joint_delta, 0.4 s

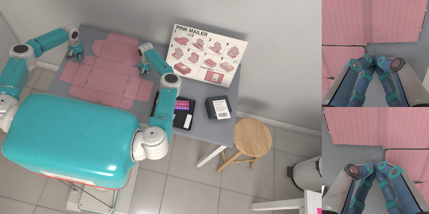R joints 73 22 -78 48 82 -74 -2, 577 -146 36, 1 -1 -100, 73 68 0, 1, tips 0 -7 124, 7 0 125, 0 7 125, -7 0 125. L joints 69 33 -74 47 84 -74 -21, 588 263 32, -2 -2 -100, -68 73 0, 1, tips 0 7 124, 7 0 125, 0 -7 125, -7 0 125. Torso joints 441. Base. Camera -205 -261 1256, 43 -2 -90, 18 -98 10

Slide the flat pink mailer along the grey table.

R489483499470494513486499t500506497i491500495m500490495r510500495 L491481500469495514485499t500494497i492500496m500509494r508500496 B500500500
